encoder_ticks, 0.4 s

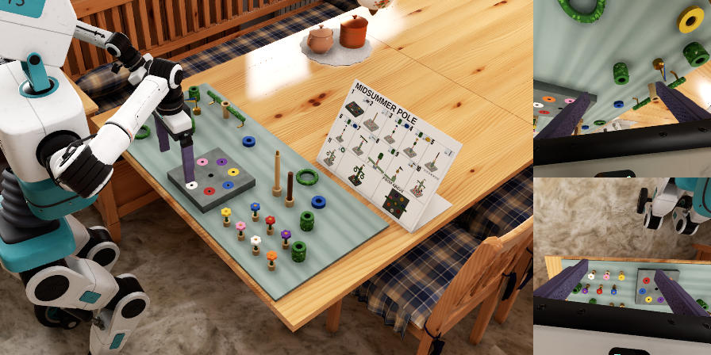R joints 11 125 19 119 -44 97 -146, 285 -336 339, 0 0 -100, 0 100 0, 128. L joints 96 64 -101 122 75 -50 22, 499 173 133, 46 -37 -81, 65 76 2, 128. Torso joints 278. Base. Camera -152 -1432 1351, 40 62 -68, 84 -54 0
2175,3472,2268,3398,1544,3152,391,128,3136,2776,903,3434,2899,1480,2303,128,278,0,0,2048

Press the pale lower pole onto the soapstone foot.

2175,3472,2268,3398,1544,3152,391,128,3134,2779,901,3439,2908,1461,2322,128,278,0,0,2048
